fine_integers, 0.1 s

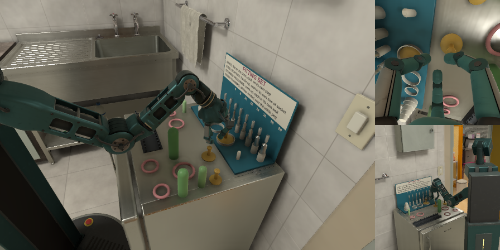R 559 331 90, 13 8 -99, -96 -23 -14, 27, tips 0 -22 152, 19 11 152, -19 11 152. Base. Camera 600 -256 588, -19 77 -61, 97 25 2
55869,33114,9006,-23554,18513,-732,2720,0,-2182,15202,1882,1087,15229,-1918,1107,15209,0,0,0

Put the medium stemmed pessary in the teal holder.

54893,31284,8185,-23567,18521,-720,2735,0,-2103,15202,1833,1041,15223,-1935,1102,15205,-13,-1,-5
